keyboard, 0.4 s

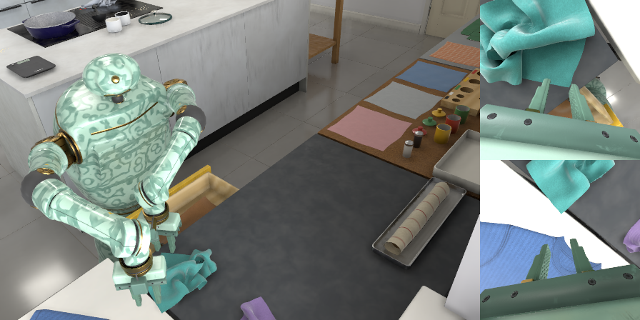R -267 838 599, -1 100 0, 99 1 12, 35. L -270 904 818, 0 100 0, -98 0 18, 34. Base. Camera 1734, -4 60 80, 100 6 0

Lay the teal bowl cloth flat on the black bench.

L> f25 s2 q1
